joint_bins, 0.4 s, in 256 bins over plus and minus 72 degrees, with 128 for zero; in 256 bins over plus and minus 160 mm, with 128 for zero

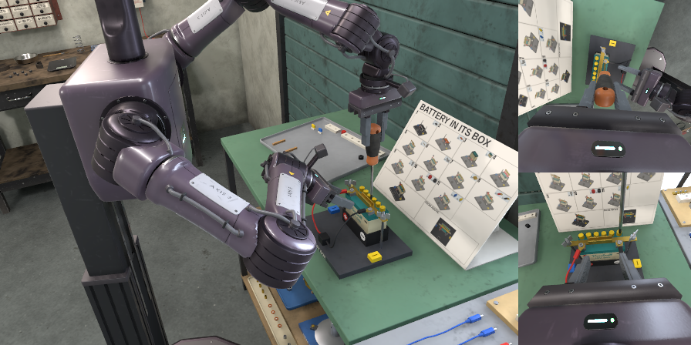R joints 62 33 -93 116 -24 -68 -73, 495 17 157, 76 22 -61, 27 -96 0, 54. L joints 127 -3 -129 69 -65 48 -89, 562 6 325, 0 0 -100, -93 -37 0, 31. Torso joints 839. Base. Camera 278 -887 814, 1 85 -52, 99 -7 -8

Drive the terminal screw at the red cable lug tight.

123 112 131 120 125 118 129 126 122 135 140 127 113 118 188 50 128 128 128 128
